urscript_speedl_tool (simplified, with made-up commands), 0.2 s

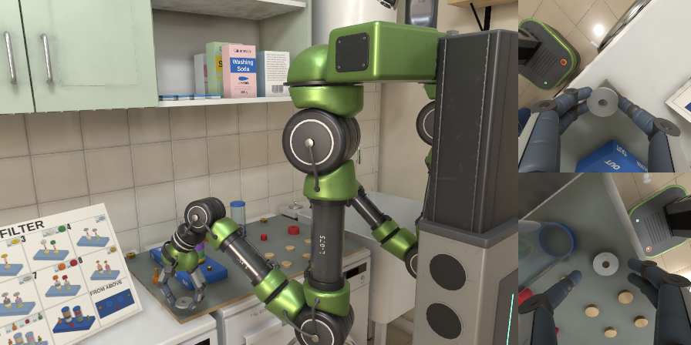R 216 484 1221, 0 100 0, 22 0 -98, 64, tips 0 -41 145, 12 40 147, -12 40 147. L -198 494 851, 0 100 0, -98 0 20, 35, tips 0 26 145, 12 -25 146, -12 -26 147. Base. Camera 546, -1 21 98, 100 3 0

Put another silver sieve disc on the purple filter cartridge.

right: speedl(in_tool([0.000, 0.000, 0.000, 0.00, 0.00, 0.00]), a=5)
right: rq_move(124)
right: set_thumb([0.000, 0.000, 0.000])
right: set_index([0.000, 0.000, 0.000])
right: set_middle([0.000, 0.000, 0.000])
left: speedl(in_tool([0.000, 0.000, 0.000, 0.00, 0.00, 0.00]), a=5)
left: rq_move(215)
left: set_thumb([0.000, 0.000, 0.000])
left: set_index([0.000, 0.000, 0.000])
left: set_middle([0.000, 0.000, 0.000])
set_base([0.000, 0.000, 0.00])
